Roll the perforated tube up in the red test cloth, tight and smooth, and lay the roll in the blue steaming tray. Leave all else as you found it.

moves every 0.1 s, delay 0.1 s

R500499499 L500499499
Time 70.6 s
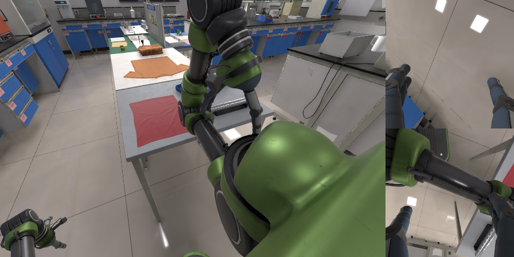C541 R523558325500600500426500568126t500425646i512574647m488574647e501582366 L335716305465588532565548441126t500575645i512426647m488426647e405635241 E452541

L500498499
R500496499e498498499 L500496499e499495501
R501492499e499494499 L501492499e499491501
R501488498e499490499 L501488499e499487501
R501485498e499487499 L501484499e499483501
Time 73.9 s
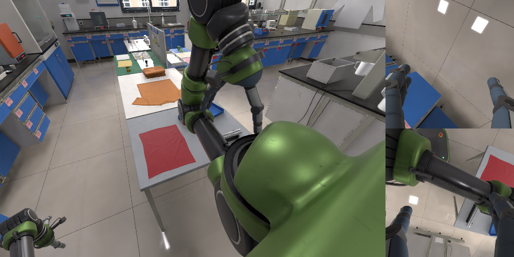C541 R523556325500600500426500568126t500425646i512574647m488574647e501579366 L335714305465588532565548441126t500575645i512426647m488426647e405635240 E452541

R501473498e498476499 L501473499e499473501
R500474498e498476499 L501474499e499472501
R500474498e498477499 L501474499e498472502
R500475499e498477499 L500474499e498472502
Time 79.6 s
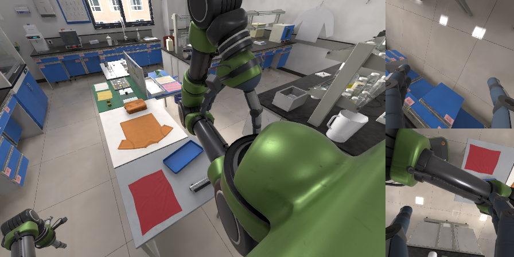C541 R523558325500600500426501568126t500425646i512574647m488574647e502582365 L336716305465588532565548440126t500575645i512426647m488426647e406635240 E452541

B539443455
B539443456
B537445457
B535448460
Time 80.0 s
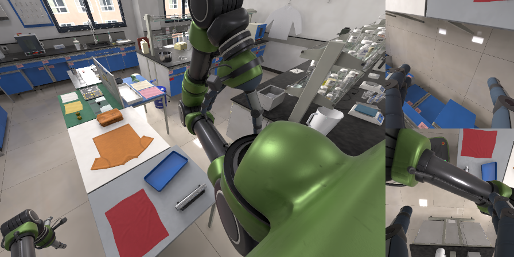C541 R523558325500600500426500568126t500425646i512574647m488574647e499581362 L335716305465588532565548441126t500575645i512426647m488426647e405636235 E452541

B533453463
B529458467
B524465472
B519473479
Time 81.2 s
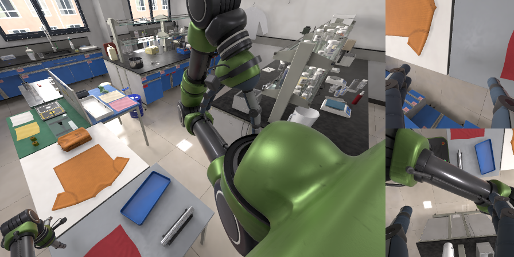C541 R522557326500600500426500568126t500425646i512574647m488574647e500582367 L334715307464588533565548441126t500575645i512426647m488426647e404635242 E452541

B542500500
B537500500
B528500500
B518500500
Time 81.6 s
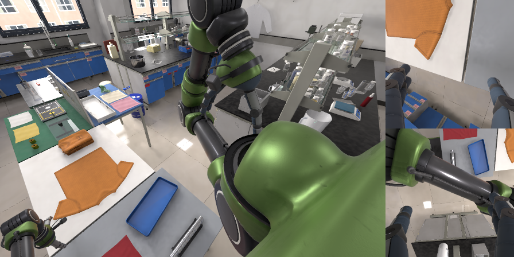C541 R524558324501600499426501568126t500425646i512574647m488574647e504581364 L337716304465588532565547440126t500575645i512426647m488426647e408636238 E452541

hold
hold
hold
hold
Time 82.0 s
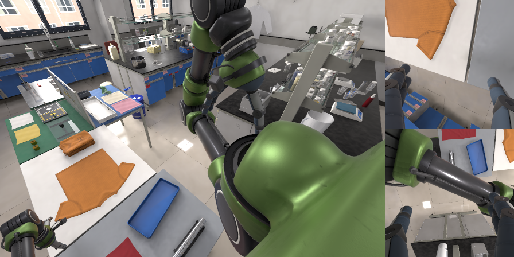C541 R524557324500600500426500568126t500425646i512574647m488574647e502581366 L336715304465588532565548441126t500575645i512426647m488426647e406637240 E452541

hold
hold
hold
hold
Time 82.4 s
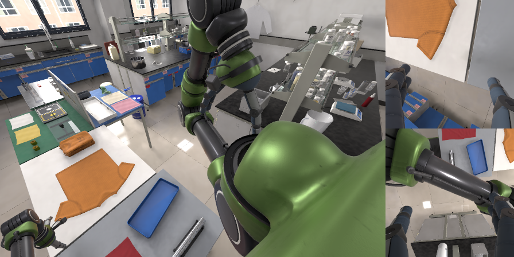C541 R523558325500600500426501568126t500425646i512574647m488574647e501582365 L335716305465588532565548441126t500575645i512426647m488426647e405635240 E452541

hold
hold
hold
hold
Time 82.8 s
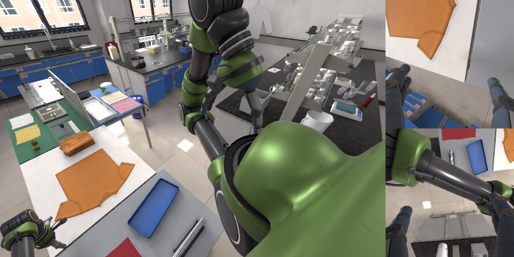C541 R523557325500600500426500568126t500425646i512574647m488574647e501581366 L335715305465588532565548441126t500575645i512426647m488426647e405636240 E452541

hold
E510505
E534516
E568532
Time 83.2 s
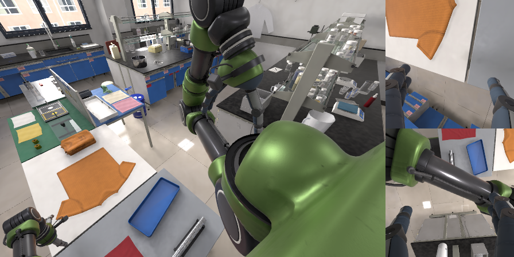C542 R527557324500600500429500571126t500425646i512574647m488574647e507581366 L338715312466588534562548438126t500575645i512426647m488426647e406635244 E455542

E601547
E623557
E630560
E619555
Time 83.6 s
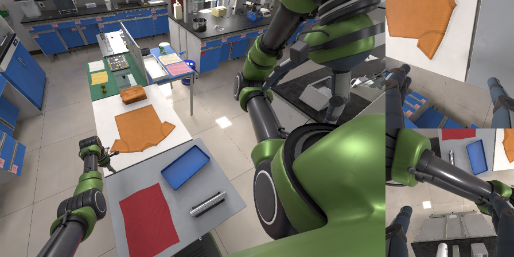C555 R567553304500600500468500595126t500425646i512574647m488574647e568577351 L392711378485588545528548417126t500575645i512426647m488426647e423631288 E481554

E592543
E556526
hold
hold
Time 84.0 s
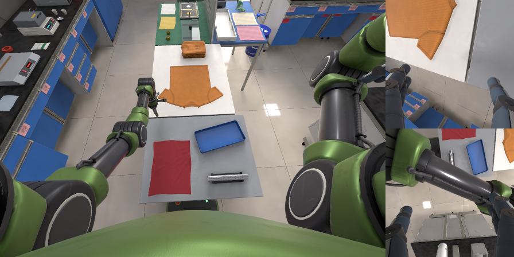C563 R586550283500600500498500600126t500425646i512574647m488574647e601574327 L442708406499588548501548412126t500575645i512426647m488426647e443628310 E499562

hold
hold
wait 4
R499500498499500500500
R498500498497499501500
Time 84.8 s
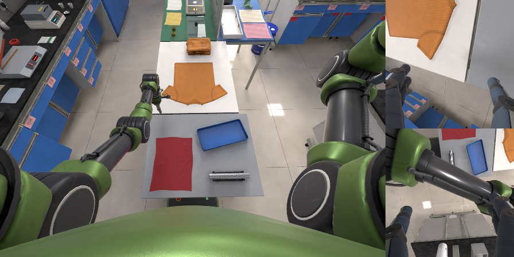C563 R587550281500600499500501600126t500425646i512574647m488574647e602574325 L445708407500588548500548412126t500575645i512426647m488426647e445628312 E500563

R498501498495498502500
R497501498493497503500
R497502498490497503500
R497501498488496504500
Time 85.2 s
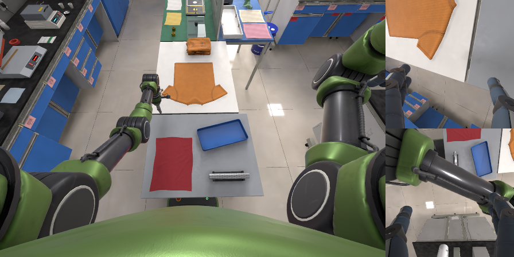C563 R586551281497600491497509600126t500425646i512574647m488574647e600578326 L445708407500588548500548412126t500575645i512426647m488426647e445628312 E500563

R497502499487496504500
R497501499485495504500
R497501500483494504500
R497501500481493505500
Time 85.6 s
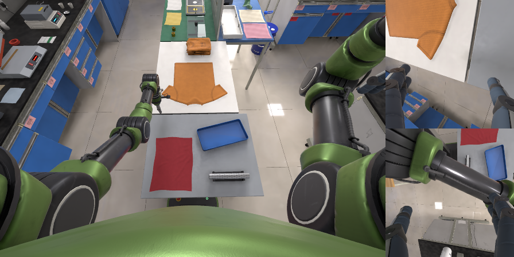C563 R585551281493596473491526596126t500425646i512574647m488574647e594586326 L445708407500588548500548412126t500575645i512426647m488426647e445628312 E500563

R497501502479493505500
R498500503477492505500
R498499505475492505500
R498498506473492504500
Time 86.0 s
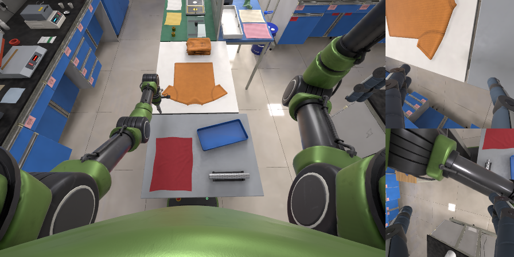C563 R585551282491585448480550584126t500425646i512574647m488574647e586598325 L445708407500588548500548412126t500575645i512426647m488426647e445628311 E500563

R498497507471492503500
R498495508469493501500
R497493508467495498500
R495490508465498494500
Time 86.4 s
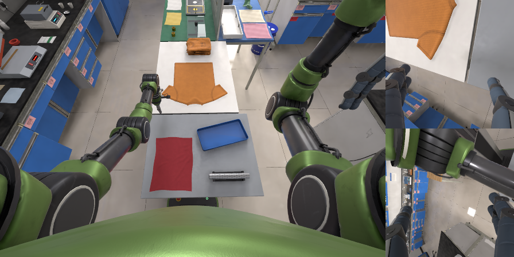C563 R584549284495560420473576558126t500425646i512574647m488574647e577613320 L445708407500588548500548412126t500575645i512426647m488426647e445628311 E500563

R493486508462500489500
R491480507459503484500
R488474509455506481500
R485469512453508479500
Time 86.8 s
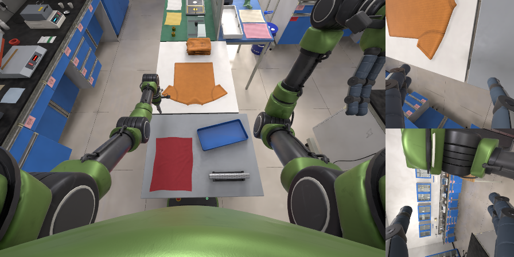C563 R582542287499515401489598515126t500425646i512574647m488574647e571628309 L445708407500588548500548412126t500575645i512426647m488426647e445628311 E500563

R484467518452508479500
R486468525451508482500
R491471534449508487500
R498477544448508493500
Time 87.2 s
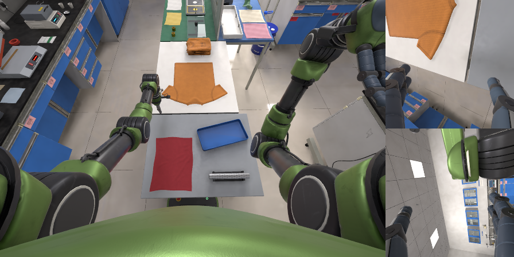C563 R576529296487459410510590457126t500425646i512574647m488574647e571640294 L445708407500588548500548412126t500575645i512426647m488426647e445628311 E500563

R507487551447508500500
R517500556447508507500
R525516555450508514500
R528531547455507518500
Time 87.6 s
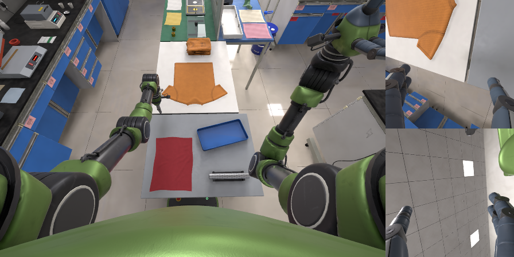C563 R580526314483417447503553415126t500425646i512574647m488574647e569648280 L445708407500588548500548412126t500575645i512426647m488426647e445628312 E500563

R524542536462505519500
R515549525468502518500
R504553517473499515500
R493554511476496513500
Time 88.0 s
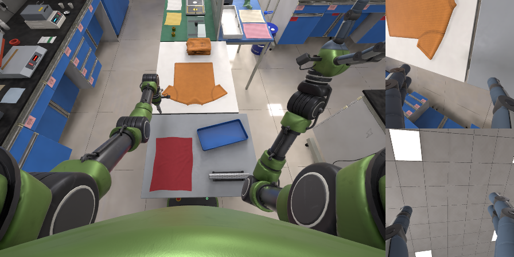C563 R588540328502400491491509401126t500425646i512574647m488574647e561654259 L445708407500588548500548412126t500575645i512426647m488426647e445628312 E500563

R484554506478494511500
R479554501479493510500
R477555497479493510500
R481557492480495510500 L500499498
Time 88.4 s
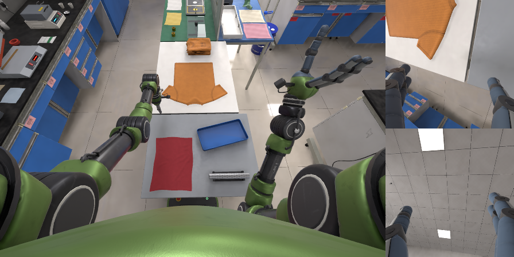C563 R582562331517404522500478402126t500425646i512574647m488574647e551654230 L445708407500588548500548412126t500575645i512426647m488426647e445628312 E500563

R489560486480500510500
R507567481481511511500
R526571481480522510500
R539572486479528508500
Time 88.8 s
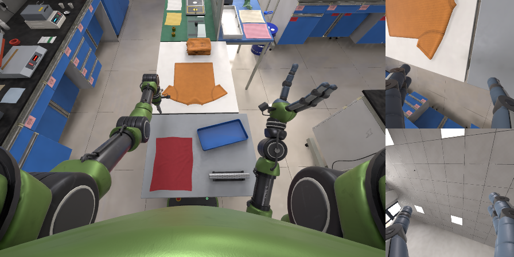C563 R583585327532415541496455411126t500425646i512574647m488574647e547647207 L445708407500588548500548412126t500575645i512426647m488426647e445628312 E500563

R542572493476528507500
R540575499472524507500
R534580502467520508500
R527586502464516509500
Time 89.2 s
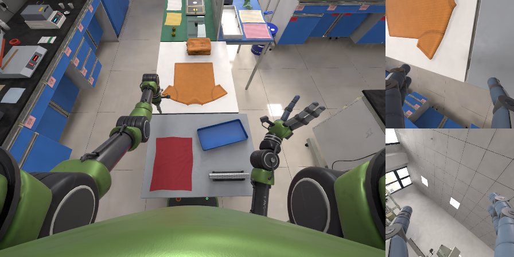C563 R598612326552433553476429434126t500425646i512574647m488574647e545644201 L445708407500588548500548412126t500575645i512426647m488426647e445628312 E500563

R518591500461511510500
R510595498459506511500
R500597495458500512500
R490599491458495513500
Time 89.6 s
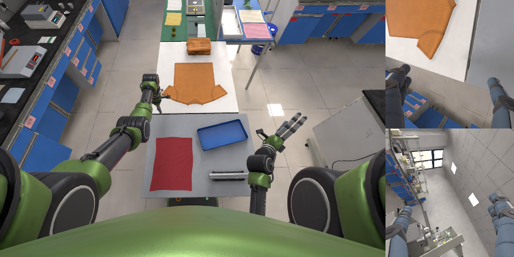C563 R603646327564471571481404478126t500425646i512574647m488574647e545643199 L445708407500588548500548412126t500575645i512426647m488426647e445628312 E500563

R480598488459491514500
R470595484460487516500
R460591479461483518500
R452585475462481520500
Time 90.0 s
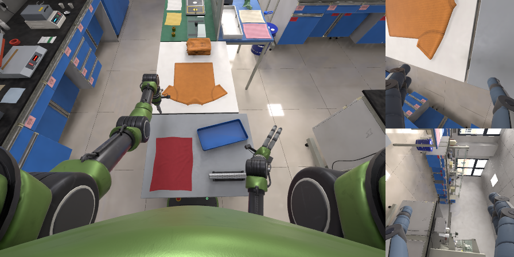C563 R593681322554520581498403525126t500425646i512574647m488574647e545642197 L445708407500588548500548412126t500575645i512426647m488426647e445628312 E500563

R449574472465480520500
R451559472468481518500
R457545474472483516500
R463533476475485513500
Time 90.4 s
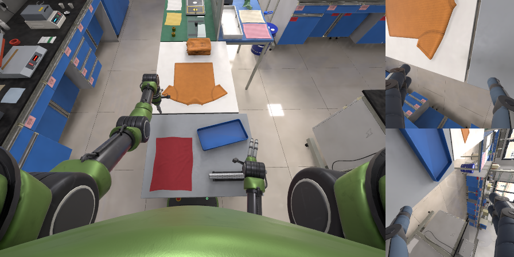C563 R576705312527561574508422562126t500425646i512574647m488574647e547642198 L445708407500588548500548412126t500575645i512426647m488426647e445628313 E500563

R470524478478488510500
R475517479480490508500
R480512480481492506500
R484509482483493505500
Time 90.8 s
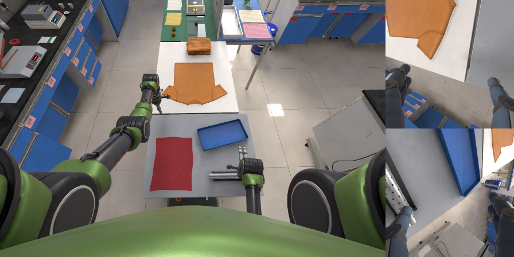C563 R566713305512579561507438578126t500425646i512574647m488574647e549644200 L445708407500588548500548412126t500575645i512426647m488426647e445628312 E500563

R487506483485494504500
R489503486487495503500
R491502487488496503500
R492501488489496502500
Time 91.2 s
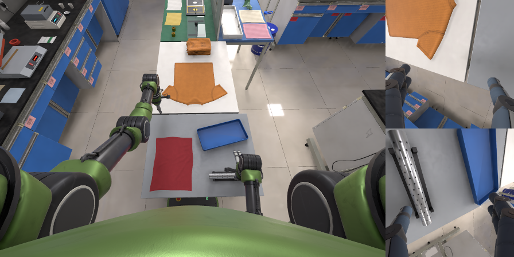C563 R561715299504589544503455589126t500425646i512574647m488574647e551646204 L445708407500588548500548412126t500575645i512426647m488426647e445628312 E500563

R494500489491497502500
R495499491492497501500
R496499492494498501500
R497499494495498501500
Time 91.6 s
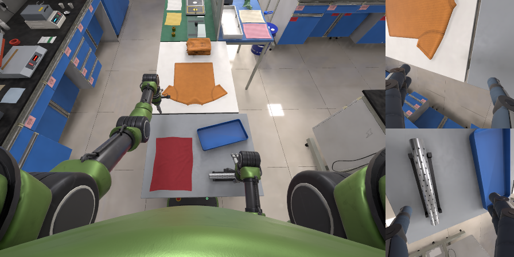C563 R559715295501594535500465594126t500425646i512574647m488574647e553647206 L445708407500588548500548412126t500575645i512426647m488426647e445628312 E500563

hold
R499500498
hold
hold
hold
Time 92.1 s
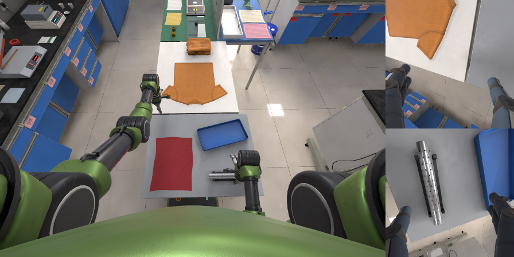C563 R558715294500594533500467594126t500425646i512574647m488574647e553648207 L445708407500588548500548412126t500575645i512426647m488426647e445628312 E500563

hold
R500499499
R500499498
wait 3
R500501499t500504500i500496500m500496500 L495504485498500500500t500496500i500504500m500504500
R500503498499500500500t500512500i500488500m500488500 L489509470496500500500t500488500i500512500m500512500
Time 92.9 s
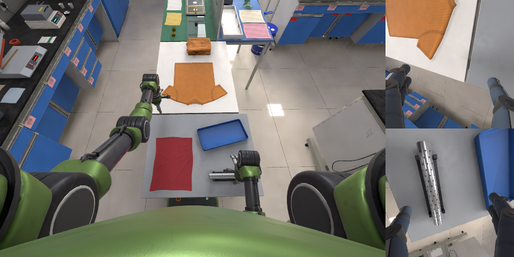C563 R558715294500594533500467594126t500426646i512573647m488573647e553648207 L445708406500588547500547412126t500574646i512427647m488427647e445629312 E500563

R500504498t500512500i500489500m500489500 L484515454494500500500t500488500i500512500m500512500
R500505497t500511499i500490499m500490499 L481516447493500500500t500489500i500511500m500511500
R500505498499500500500t500511499i500489499m500489499 L480518443492500500500t500489500i500511500m500511500
R500506498t500511500i500489500m500489500 L479519443492500500500t500489500i500511500m500511500
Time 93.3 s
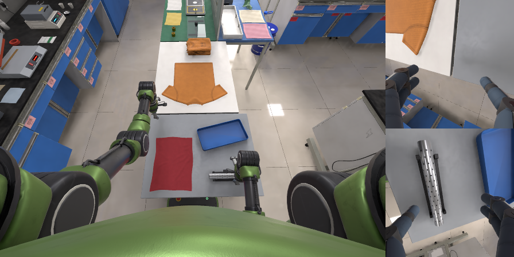C563 R558717294500595532500468595098t500442645i512557647m488557647e553648207 L439714389500592540500540408099t500559646i512443647m488443647e443640298 E500563

R500507498499500500500t500512500i500488500m500488500 L480519443492500500500t500489500i500511500m500511500
R500508498t500513500i500487500m500487500 L480519443492500500500t500489500i500511500m500511500
R500509497499500500500t500512500i500488500m500488500 L480519443491500500500t500489500i500511500m500511500
R500509497499500499500t500504500i500497500m500497500 L480519442491500501500t500489500i500511500m500511500
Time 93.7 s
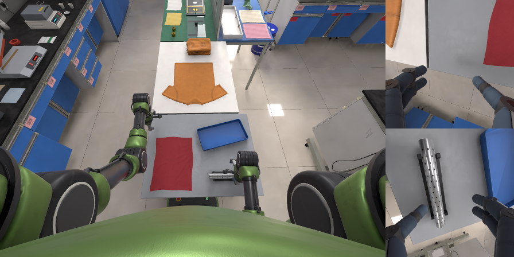C563 R558720293500595531500469595072t500455645i512544646m488544646e553648208 L433720372500595532500532405075t500547646i512455647m488455647e441646288 E500563

R500509497498500499500t500516498i500488499m500488499 L480519443491501501500t500489500i500512500m500512500
R500509497t500503500i500498500m500498500 L480519443492500500500t500488500i500512500m500512500
R501509497498500500500t500516497i500487498m500487498 L479519443492500500500t500488500i500512500m500512500
R501510497t500496501i500501501m500501501 L480519443492500500500t500491498i500507499m500507499
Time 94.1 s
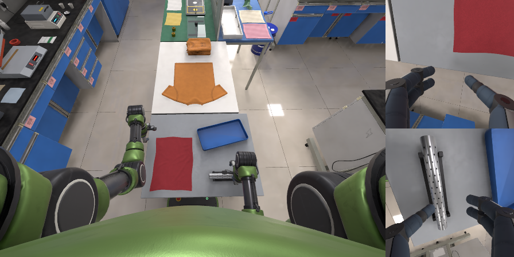C563 R558723293500596528499472596051t500467645i512535646m488535646e553649209 L424728349500598521499521402043t500531646i512470647m488470647e440652272 E500563

R500510497i500502501m500502501 L481519442492500501500t500497500i500503500m500503500
R500509498499500500500i500505501m500505501 L482519442492500501500t500491497i500507498m500507498
R500509498 L485517440492500500500t500482494i500515496m500515496
R501508498498500500500 L488516440492500500500t500496499i500504499m500504499
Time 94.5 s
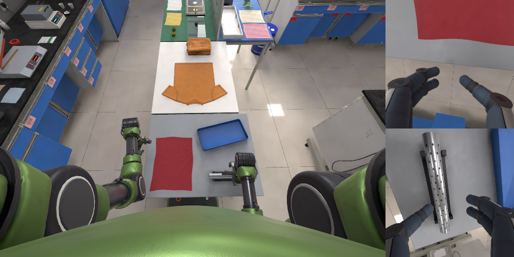C563 R558726292500596527499473596057t500463646i512536647m488536647e553649210 L419734332500599513499513401029t500522644i512477646m488477646e441654263 E500563

R500508497 L492514439492500500500t500507503i500495502m500495502
R500507497 L495512438493500501500t500511504
R500506497499500500500 L497511437493500501500i500495501m500495501
R501506498 L499510436494500501500
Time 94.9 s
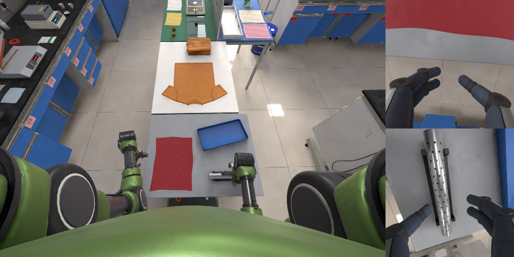C563 R558730292500597525499475597058t500462646i512537647m488537647e553649211 L415740307500600503499503400033t500525646i512475647m488475647e445656247 E500563

R501505498 L500510437494500500500
R500505498 L500510438494500500500
R500504498499500500500 L500509445494500500500
R500504499 L500507455495500500500
